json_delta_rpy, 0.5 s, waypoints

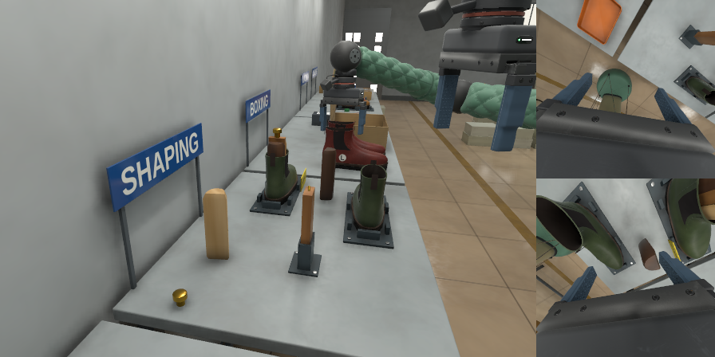R 606 -642 264, 0 6 -100, 76 -64 -4, 110. L 641 -28 402, 0 0 -100, 0 -100 0, 110. Camera 950 390 502, -11 -93 -35, -99 11 0

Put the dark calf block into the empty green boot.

{"right": {"position": {"x": 9.3, "y": -74.8, "z": -19.2}, "rotation": {"roll": -3.2, "pitch": -0.4, "yaw": 14.4}}, "left": {"position": {"x": 0.3, "y": 0.0, "z": -0.1}}}
